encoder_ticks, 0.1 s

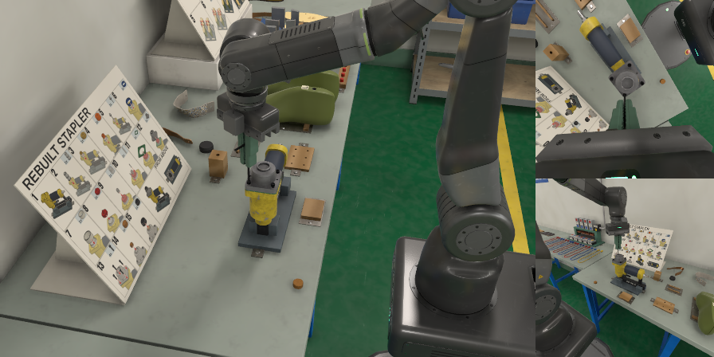R joints -4 17 92 0 71 126, 470 -35 1019, 0 0 -100, -85 52 0, 3. Torso joints 403. Base. Camera 261 821 1673, 15 -77 -62, -98 -20 1
1999,2247,3092,2048,2852,3480,3,403,0,0,2048

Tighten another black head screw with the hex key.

1999,2243,3086,2048,2862,3555,0,403,0,0,2048
